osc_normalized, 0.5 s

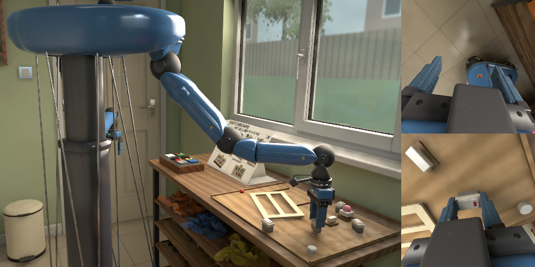R 80 -792 56, 0 -1 -100, -92 -39 0, 44. L 535 350 77, 0 0 -100, 0 -100 0, 94. Base. Camera -1050 -772 548, 92 34 -18, 34 -94 2

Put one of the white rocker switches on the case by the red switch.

[0.203, 0.283, 0.382, -0.087, 0.004, 0.208, 0.28, 0.000, 0.000, 0.000, 0.000, 0.000, 0.000, -1.00, 0.000, 0.000, 0.000]
